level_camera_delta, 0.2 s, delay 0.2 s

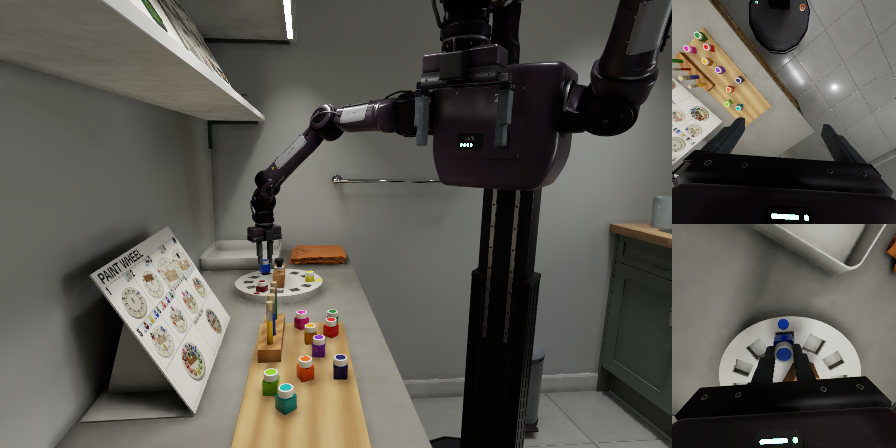R -248 394 1414, 0 100 0, 82 0 58, 25. L 183 -16 626, 0 100 0, 78 0 -63, 110. Base. Camera 470, 0 18 98, 100 -1 0

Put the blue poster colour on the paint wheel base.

R501502501500500500475 L499500500 B500500500
